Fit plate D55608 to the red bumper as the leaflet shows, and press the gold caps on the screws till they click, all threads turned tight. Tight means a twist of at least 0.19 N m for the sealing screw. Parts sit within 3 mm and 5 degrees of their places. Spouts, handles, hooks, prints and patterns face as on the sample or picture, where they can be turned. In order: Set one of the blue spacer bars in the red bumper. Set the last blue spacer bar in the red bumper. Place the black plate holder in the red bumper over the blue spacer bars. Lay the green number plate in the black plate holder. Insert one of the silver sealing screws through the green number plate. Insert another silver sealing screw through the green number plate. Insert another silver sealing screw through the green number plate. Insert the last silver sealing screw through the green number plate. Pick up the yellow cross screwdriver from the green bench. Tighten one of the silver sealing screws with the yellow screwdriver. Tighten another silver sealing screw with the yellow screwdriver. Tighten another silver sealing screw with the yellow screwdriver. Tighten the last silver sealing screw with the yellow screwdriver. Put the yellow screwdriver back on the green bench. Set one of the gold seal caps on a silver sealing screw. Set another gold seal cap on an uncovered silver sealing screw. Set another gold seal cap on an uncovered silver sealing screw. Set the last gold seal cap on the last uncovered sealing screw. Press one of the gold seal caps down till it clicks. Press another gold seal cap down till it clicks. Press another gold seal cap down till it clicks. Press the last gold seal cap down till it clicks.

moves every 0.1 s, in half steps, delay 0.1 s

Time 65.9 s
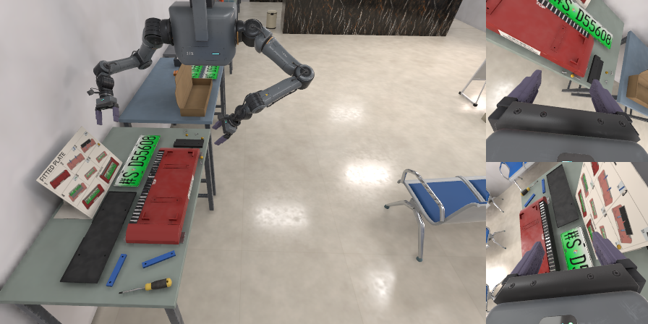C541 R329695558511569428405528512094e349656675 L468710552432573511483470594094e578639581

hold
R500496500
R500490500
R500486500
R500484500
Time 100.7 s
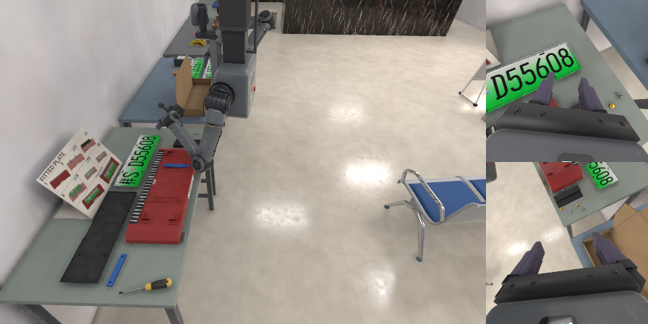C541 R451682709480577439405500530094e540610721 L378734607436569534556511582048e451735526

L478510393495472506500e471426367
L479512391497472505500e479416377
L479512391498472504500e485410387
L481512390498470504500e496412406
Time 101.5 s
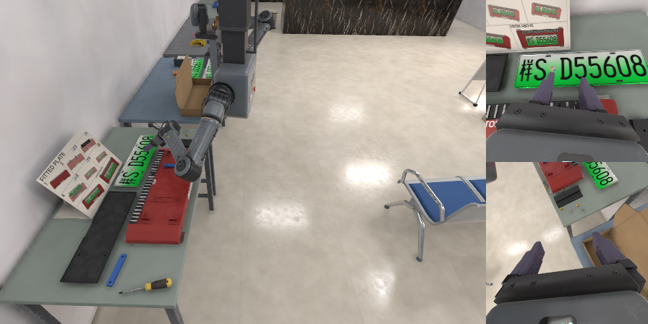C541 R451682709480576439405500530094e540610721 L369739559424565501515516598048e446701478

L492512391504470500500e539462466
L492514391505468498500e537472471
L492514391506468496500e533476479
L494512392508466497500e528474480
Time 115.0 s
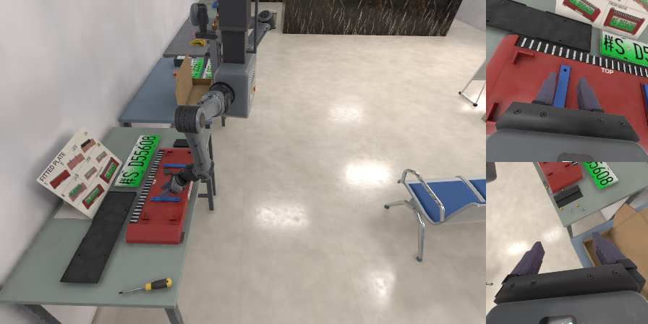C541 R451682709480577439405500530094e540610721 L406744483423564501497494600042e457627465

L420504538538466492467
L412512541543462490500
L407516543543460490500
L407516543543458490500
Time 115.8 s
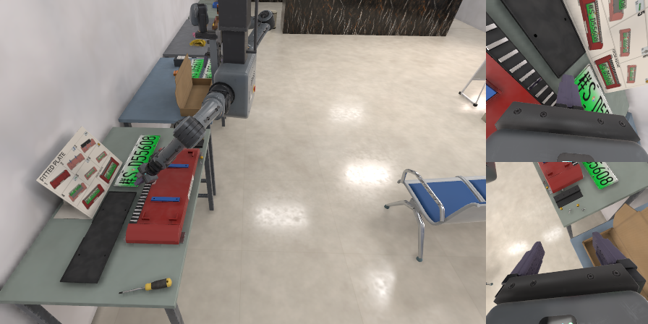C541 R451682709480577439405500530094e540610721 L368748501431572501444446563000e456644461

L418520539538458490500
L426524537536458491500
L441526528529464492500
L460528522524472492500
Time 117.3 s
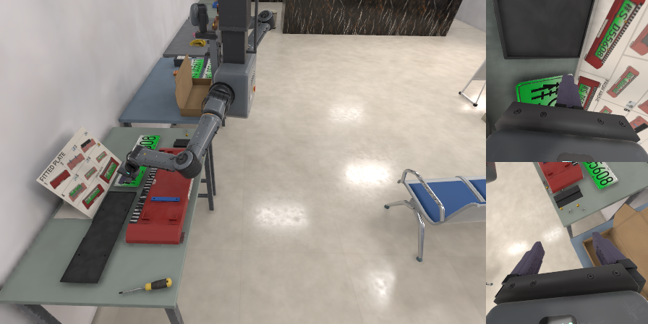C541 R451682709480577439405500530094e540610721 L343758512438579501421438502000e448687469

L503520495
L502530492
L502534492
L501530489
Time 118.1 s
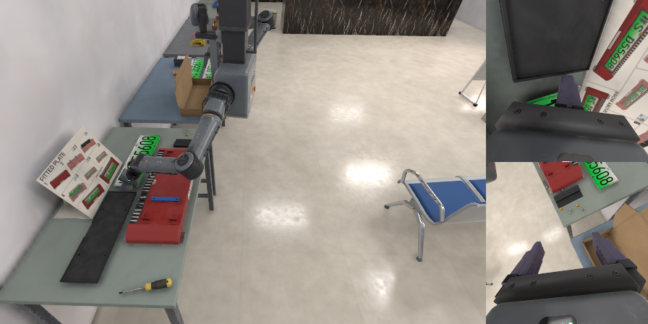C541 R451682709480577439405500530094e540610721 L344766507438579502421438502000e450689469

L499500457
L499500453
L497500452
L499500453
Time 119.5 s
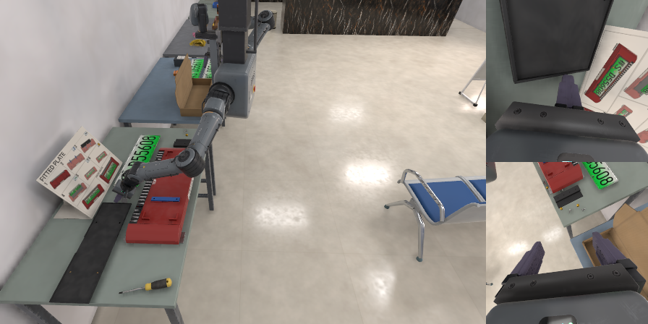C541 R451682709480577439405500530094e540610721 L343767488438579501421438502000e452681466

L499474502
L500466500
L500456496502498501500
L504452488502500501540
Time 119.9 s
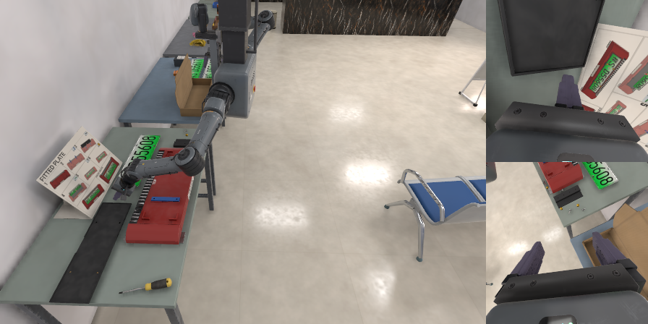C541 R451682709480577439405500530094e540610721 L343762489438579501421438502000e452678465

L509458469500500504540
L514466451500500509540
L519478431501500512540
L522486417502500514540
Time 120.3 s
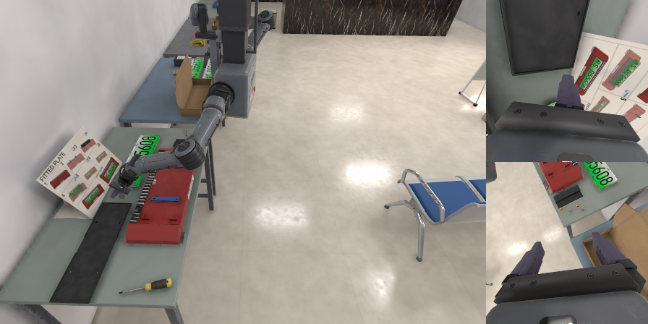C541 R451682709480577439405500530094e540610721 L345752482435576501424435501002e455665461

L523492409501500516540
L525494405501502516535
L524494403501500516500
L524492403500500518500
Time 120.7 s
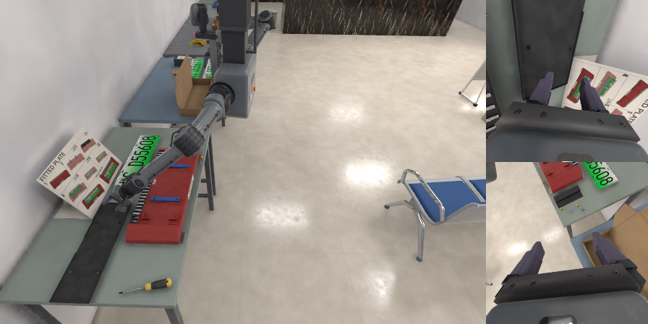C541 R451682709480577439405500530094e540610721 L350750463427569502431427501059e455649461

L525494405500500518500
L525496405501500516500
L525494405501500516500
L524496407498500517500
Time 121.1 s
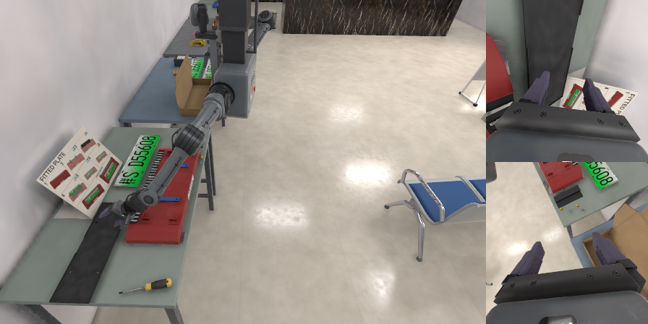C541 R451682709480577439405500530094e540610721 L356749442419559503441419501066e456649461

L521502414498498517500
L518510428502498514500
L514516449501500512500
L509518464499500511500
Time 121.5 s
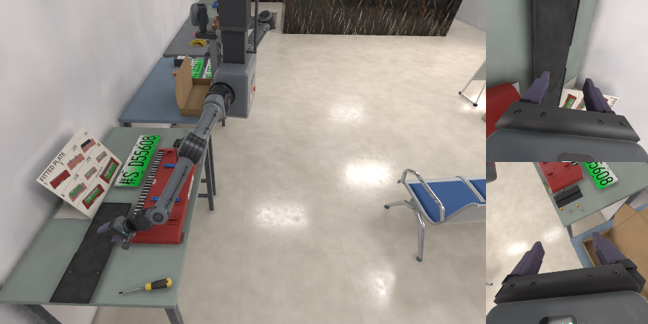C541 R451682709480577439405500530094e540610721 L361749423413549503451413500066e458661460

L503518481
L501516494500500504500
hold
L500504500
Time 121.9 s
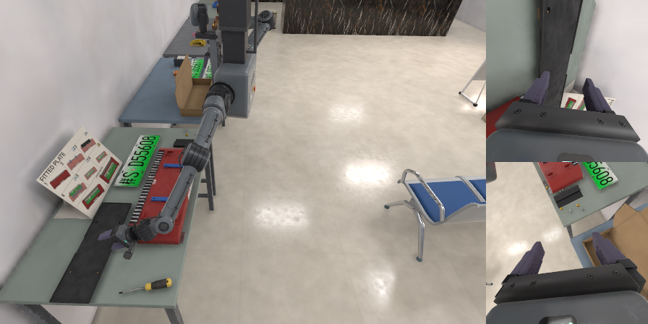C541 R451682709480577439405500530094e540610721 L362753418410544503456410501066e459671461

hold
hold
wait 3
L498508499
L496516500
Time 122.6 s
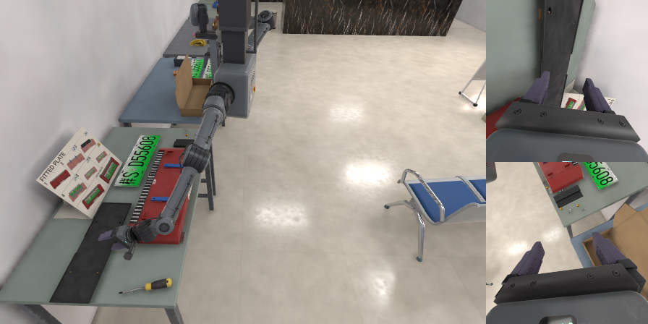C541 R451682709480577439405500530094e540610721 L362753418410544503456410501066e459672461

L492526503
L490530502
L493532501
L496528500
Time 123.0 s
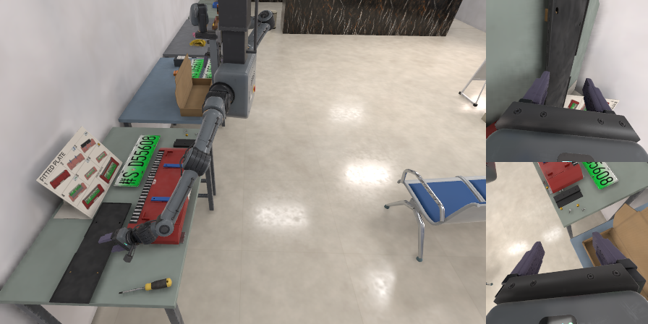C541 R451682709480577439405500530094e540610721 L360758418410544503456410501066e459678463

L498518499
L498510499
hold
hold
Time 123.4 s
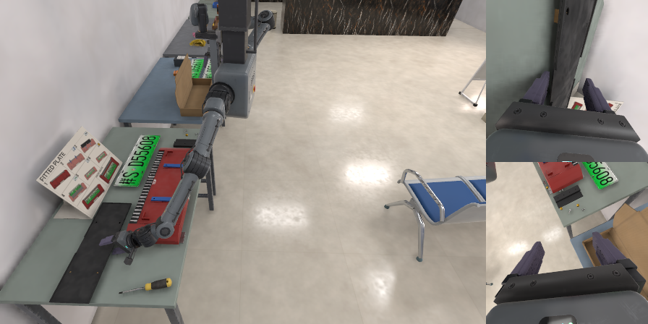C541 R451682709480577439405500530094e540610721 L360763418410544503456410501066e458684465

hold
L496500498
L491500500
L486500502
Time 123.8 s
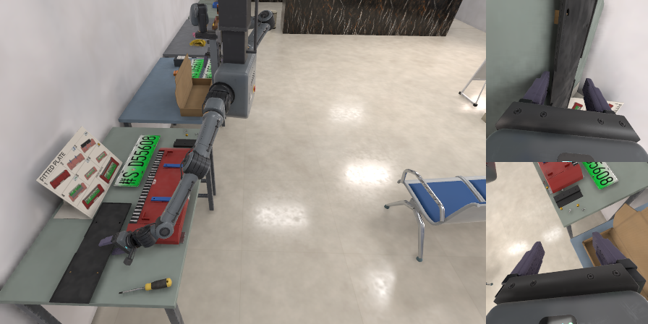C541 R451682709480577439405500530094e540610721 L359763418410544503456410501066e458684465

L484500501
L487500500
L491500500
L495500502
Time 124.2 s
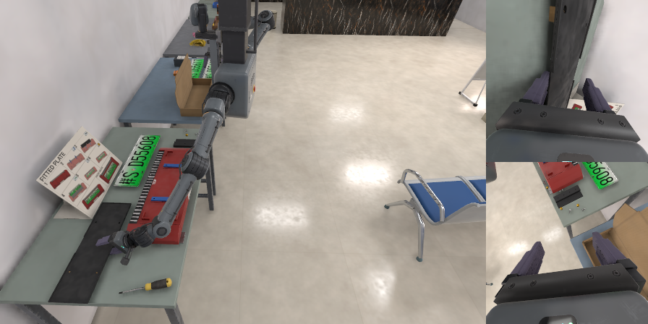C541 R451682709480577439405500530094e540610721 L356763418410544503456410501066e456685466

L497500501
hold
hold
L500500500499500502460
L500500500499500502460
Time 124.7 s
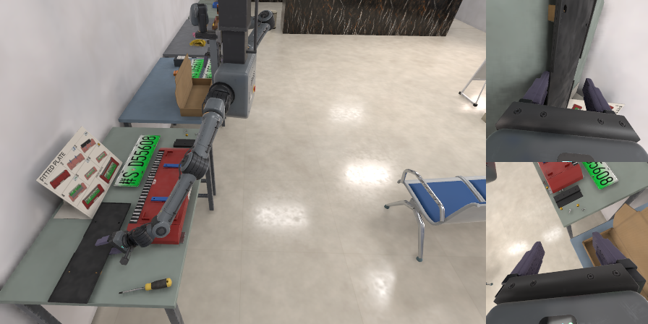C541 R451682709480577439405500530094e540610721 L356763418410544503456410501066e456686466

L500500500500500500460
L501500498500500500460
L498498499500500500460
L500500500500500500466
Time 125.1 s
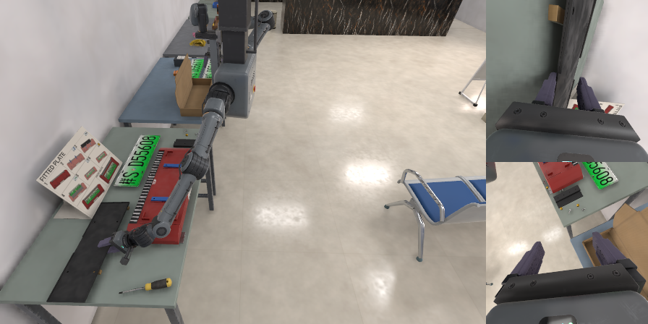C541 R451682709480577439405500530094e540610721 L356763418410544503456410501034e456686466

hold
L500500500
hold
hold
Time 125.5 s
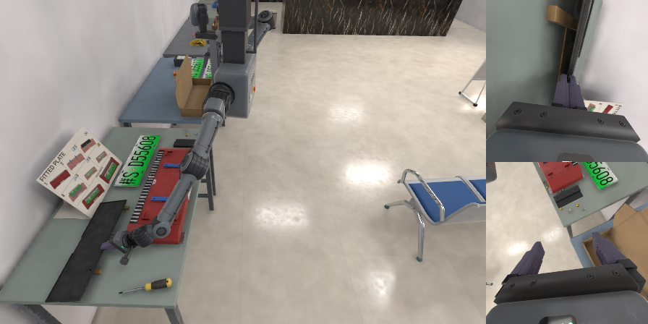C541 R451682709480577439405500530094e540610721 L355762418410543503457410501004e456686466

hold
hold
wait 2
L503504499
hold
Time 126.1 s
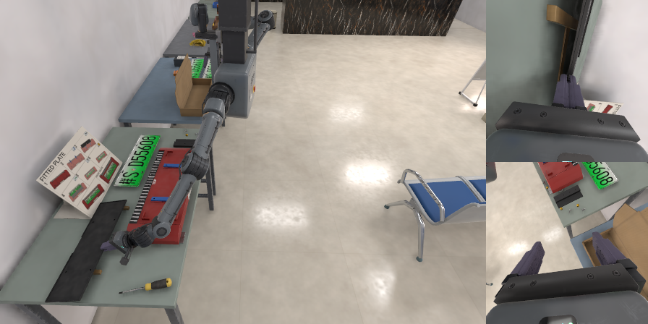C541 R451682709480577439405500530094e540610721 L355763418410543503457410501004e456686467

hold
hold
L502498501500500496500
L502492501
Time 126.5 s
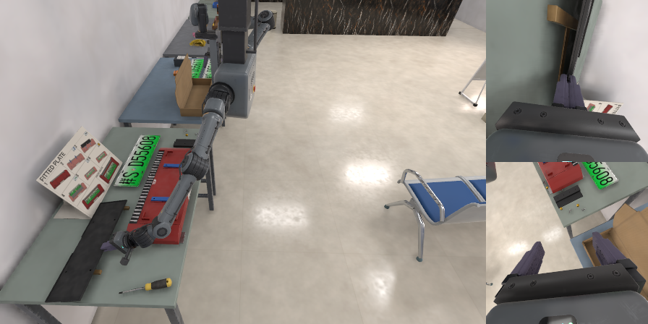C541 R451682709480577439405500530094e540610721 L356763418409542503458409501004e456687467

L500484500
L500476500
L500470500
L501466498500500496500
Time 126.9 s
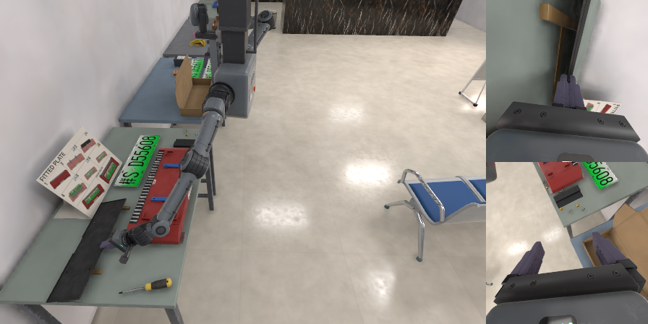C541 R451682709480577439405500530094e540610721 L355759418410543503457410501003e457682465

L501464498500500491500
L498460499500502491500
L498462499499502493500
L500472500499500493500
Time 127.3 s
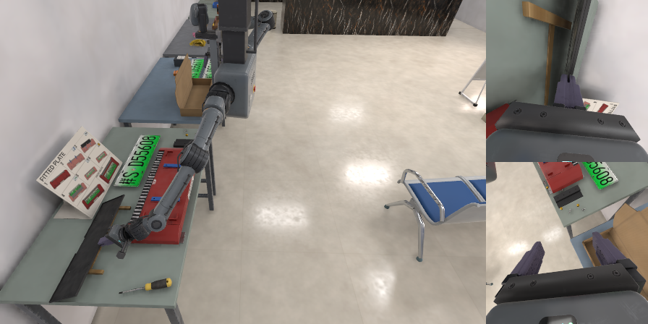C541 R451682709480577439405500530094e540610721 L356752418413549503451413501003e458671462

L502480501500500496500
L500488500501500498500
L498492499
hold
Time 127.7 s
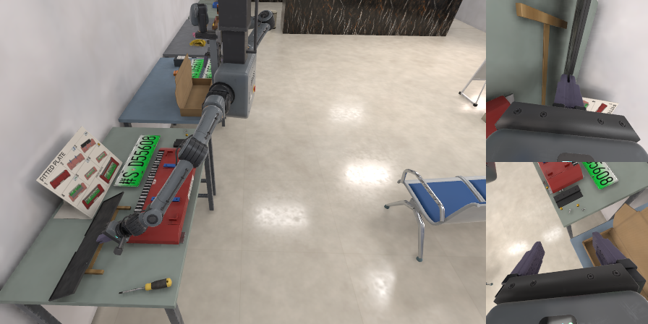C541 R451682709480577439405500530094e540610721 L356748418415553502447415502002e458664461

hold
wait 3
L498496499
hold
hold
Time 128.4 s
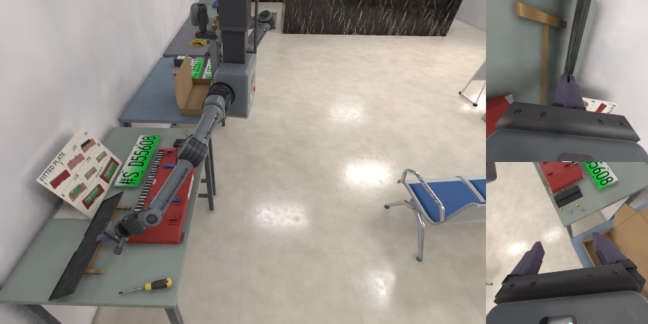C541 R451682709480577439405500530094e540610721 L356747418415553502447415502002e457663461

hold
R500496500 L498494499
R500484500e500484500 L498482499e500484500
R500468500e500466500 L498466499e500466500
R498456499e500456500 L499452497e500454500
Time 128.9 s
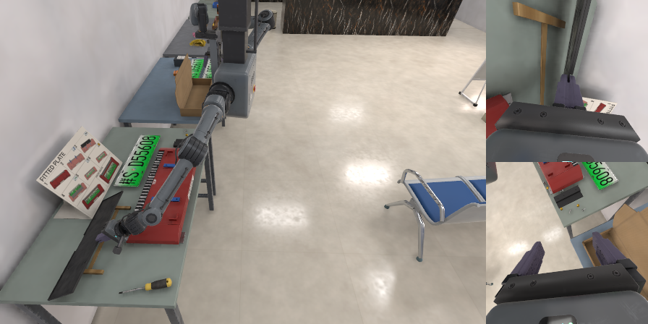C541 R451680709480577439405500530094e540609721 L356746418415553503447415501002e457662461

R498448499e501456498 L501448498e501448498
R500452500e501458498 L500452500e500452500
R500458500e501458498 L500456500e500456500
R501462498e500460500 L499460502e500460500
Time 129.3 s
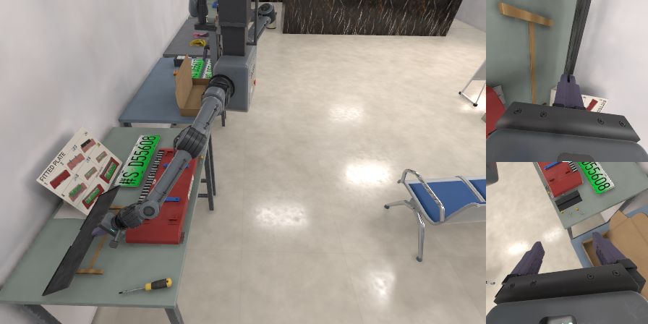C541 R451670709480577439405500530094e540599721 L356735418415553502447415502002e457651460

R501464498e499460502 L500462500e500462500
R500472500e497462505 L500472500e499474502
hold
hold
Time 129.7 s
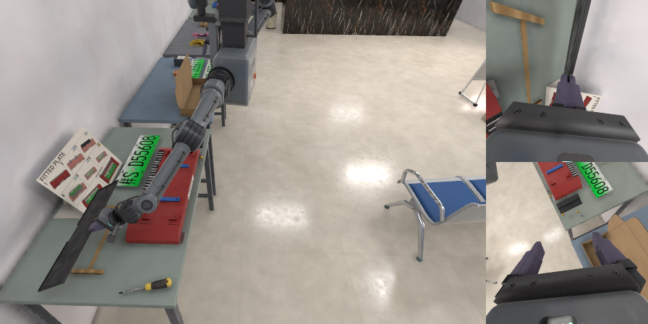C541 R451662709480577439405500530094e540590721 L356727418415553503447415502002e457643461

hold
hold
hold
B499500500
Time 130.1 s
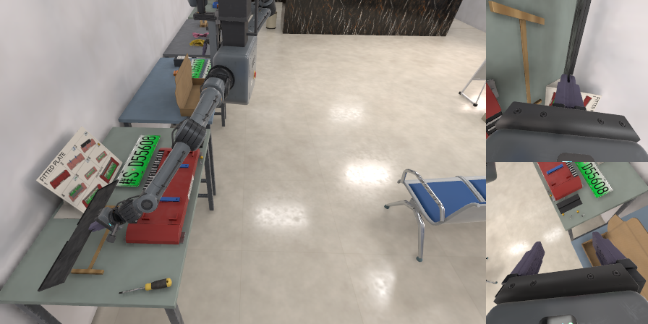C541 R451662709480577439405500530094e540590721 L356727418415553502447415502002e457643461

B492499500
B479497500
B465495500
B453493500
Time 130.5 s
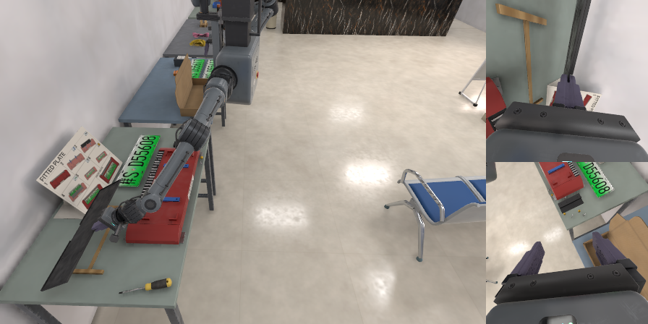C541 R457662709480577439405500530094e544590721 L361727418415553502447415502002e461643461

B446492500
B443492500
B445493501
B452494501
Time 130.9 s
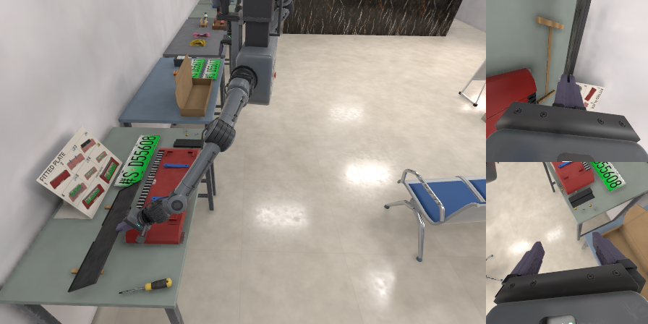C541 R481662709481577439405500530094e567590721 L386727418415553502447415501002e484643460

L496496498 B463495500
B477496500
B491498500
hold
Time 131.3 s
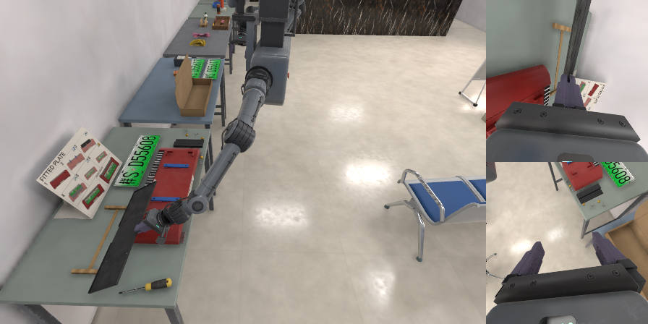C541 R496662708481577439405500530094e584590720 L402727417415553502447415501002e502643460

hold
hold
hold
hold
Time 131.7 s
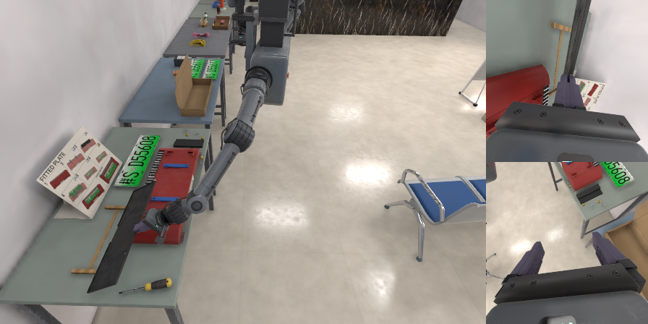C541 R495662708481577439405500530094e584590720 L400727417415553502447415501002e502643460

hold
R491502491496504496500 L502498510
R480504481491508491500 L506498523
R464506464485512486500 L511498541
R451508451477518479500 L513498558
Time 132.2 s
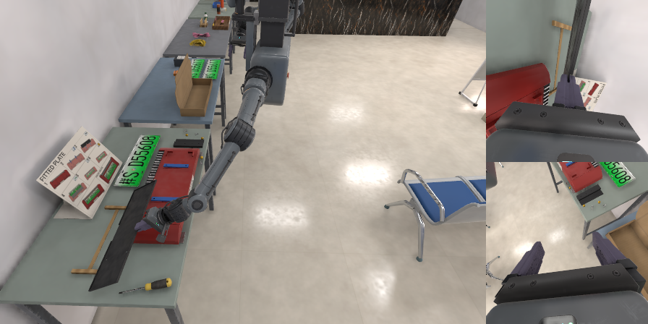C541 R493662707481575437406504533094e583592723 L401727419415553502447415501002e502641460

R439512438471522474500 L517496573
R430514429470524471500 L519496583
R427514423471524470500 L521498587
R428514421473524469500 L521498587
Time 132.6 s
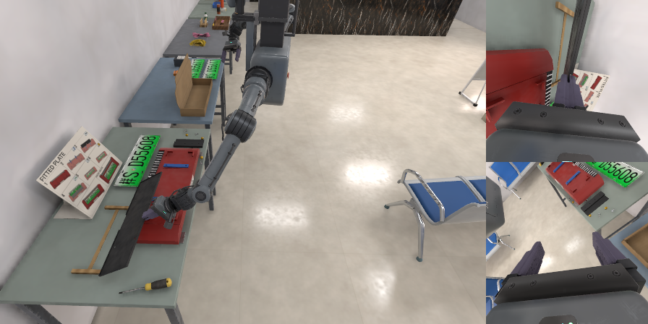C541 R480665693484565425415529543094e573606737 L405727435415553501447415502002e503630459

R433516419475522470500 L521498587
R437518417478520473500 L521496587
R440520414481518475500 L520496589
R443520413485518477500 L520498589
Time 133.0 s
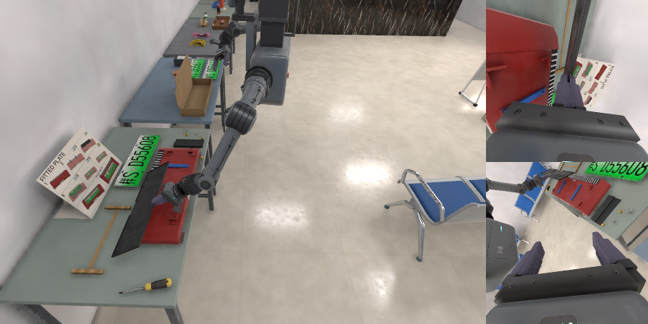C541 R466668675485553417432556548094e556624747 L410726454415553502447415502002e503623460

R446520412488516479500 L519498586
R449522410492514480500 L519496586
R452522409496514485500 L520496589
R456522409500514487500e405568479 L520498589502500501500
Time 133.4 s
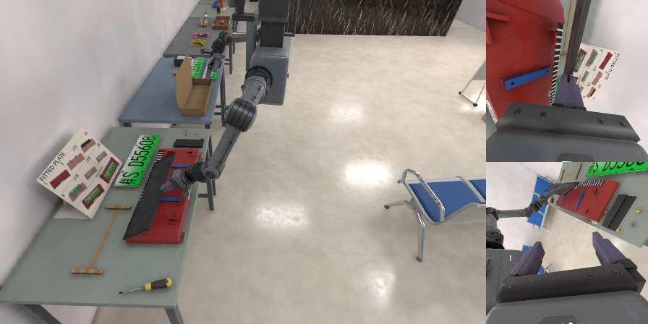C541 R454673656484548414449571549094e536644749 L414726473415553502447415502002e503621460

R462524407502512487500 L521498587
R463524405503512490500 L519496586
R465524404506512492500 L519500583
R467524405507512495500 L520506577
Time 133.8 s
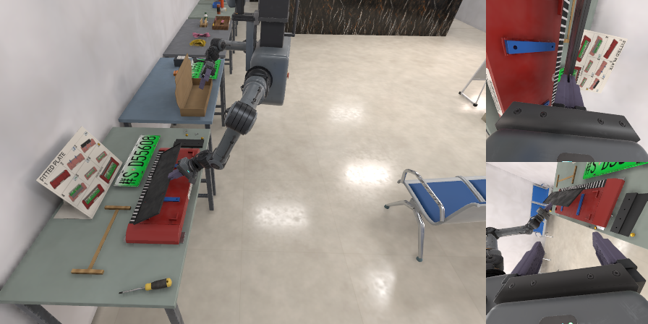C541 R445678635480550416461575553094e514658742 L419726493415553501447415501002e503625460

R469526406511510496500 L516512562
R472526405513510497500 L510516543
R472524403512510499500 L504518522
R475526402513510500500 L502514510
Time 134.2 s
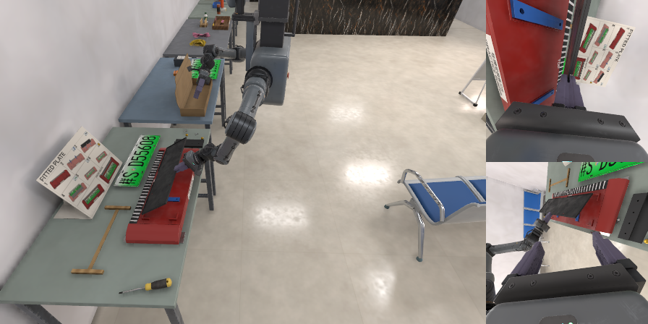C541 R438683614476557421468572562094e492667728 L422728506415553501447415501002e503634459

R477526403515510501500 L501508503
R477524403515510501500
R479526404517508502500
R479526404516508504500
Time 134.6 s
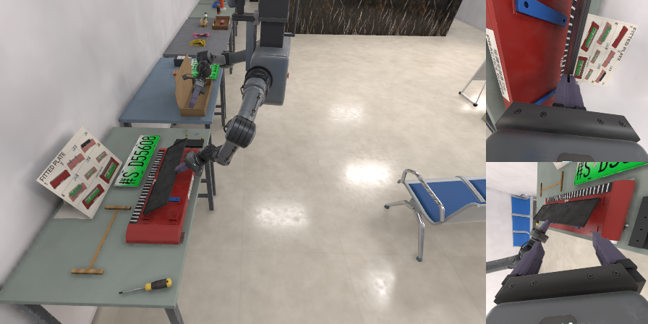C541 R433689592470565430473565571094e474668707 L423731508415553502447415501002e503638459

R479524404516508504500
R481524408518508505500
R483522418516508504500
R487518433514506503500
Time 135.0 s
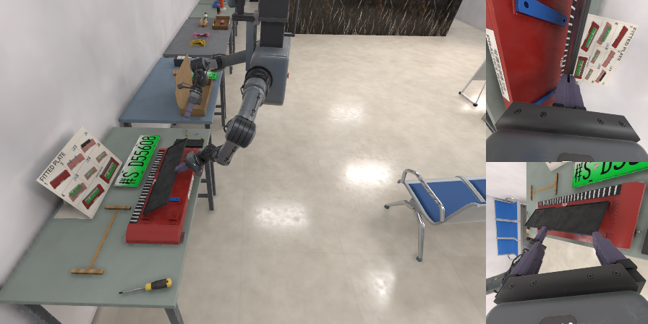C541 R428695571465572441475554580094e461664683 L423731508415553502447415501002e503638459

R490514453510504503500
R493508470
R497504487502502501500
R499500497
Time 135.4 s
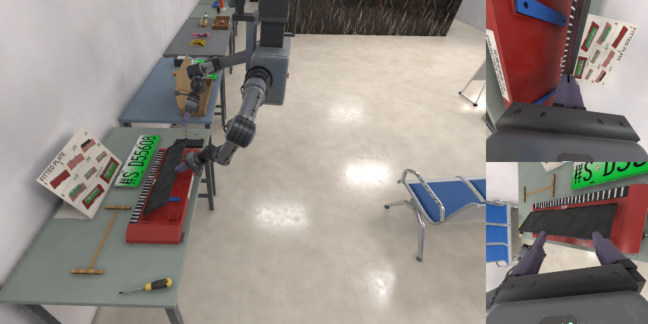C541 R426698559462576447477548585094e458661668 L423731508415553502447415501002e503638459

hold
hold
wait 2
R498500499
hold
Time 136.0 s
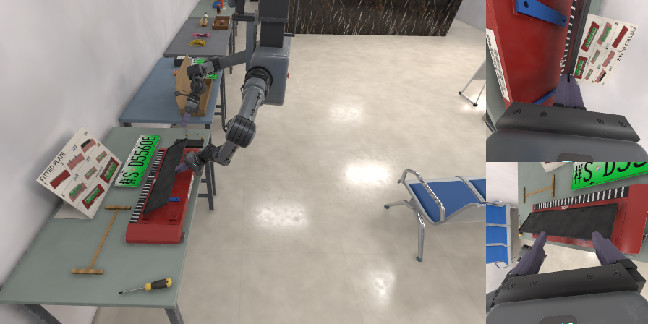C541 R426698559461576448478547585094e458661668 L423731508415553502447415501002e503638459

hold
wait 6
L498502499499498502500
L499506497
L499506497497500501500
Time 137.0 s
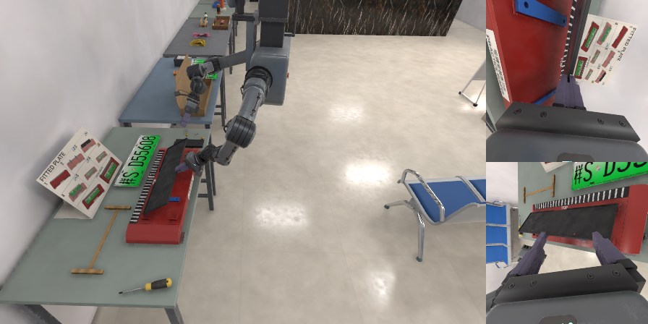C541 R426698559461576448478547585094e458661667 L423731508415553501447415501002e503638459

L499506497497500501500
hold
hold
L498498499
